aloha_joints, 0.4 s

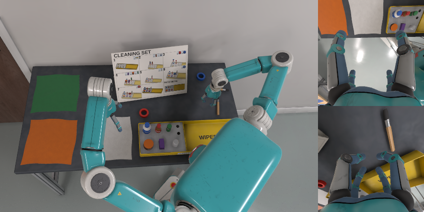R joints 49 97 -64 135 85 -70 -96, 296 -383 899, -1 1 -100, -85 53 1, 38, tips 0 -26 123, 26 0 124, 0 26 123, -26 0 124. L joints 111 48 -70 72 -69 110 -37, 491 174 1222, 0 0 -100, 0 -100 0, 126, tips 0 73 123, 73 0 123, 0 -73 123, -73 0 123. Torso joints 443. Base. Camera 87 436 2167, 27 -41 -87, -75 -66 8
[1.939, 0.834, -1.219, 1.252, -1.204, 1.926, -0.646, 1.00, 0.000, 0.073, 0.123, 0.073, 0.000, 0.123, 0.000, -0.073, 0.123, -0.073, 0.000, 0.123, 0.859, 1.695, -1.118, 2.363, 1.485, -1.218, -1.669, 0.30, 0.000, -0.026, 0.123, 0.026, 0.000, 0.124, 0.000, 0.026, 0.123, -0.026, 0.000, 0.124, 0.443, 0.000, 0.000, 0.000]

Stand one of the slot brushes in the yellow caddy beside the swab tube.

[1.939, 0.833, -1.219, 1.252, -1.205, 1.925, -0.647, 1.00, 0.000, 0.073, 0.123, 0.073, 0.000, 0.123, 0.000, -0.073, 0.123, -0.073, 0.000, 0.123, 0.766, 1.857, -1.156, 2.327, 1.520, -1.074, -2.108, 0.30, 0.000, -0.026, 0.124, 0.026, 0.000, 0.124, 0.000, 0.026, 0.123, -0.026, 0.000, 0.124, 0.443, 0.000, 0.000, 0.000]
